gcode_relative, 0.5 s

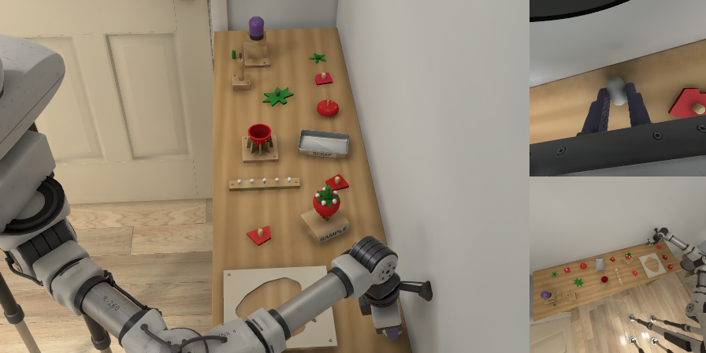R 865 160 36, 25 9 -96, 34 -94 0, 24. Base. Camera 855 -530 1133, -23 65 -72, 94 33 -1

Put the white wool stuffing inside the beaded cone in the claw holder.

G91 G1 X-40.9 Y-17.1 Z51.8 A0.0 B0.0 C0.0 S18.6
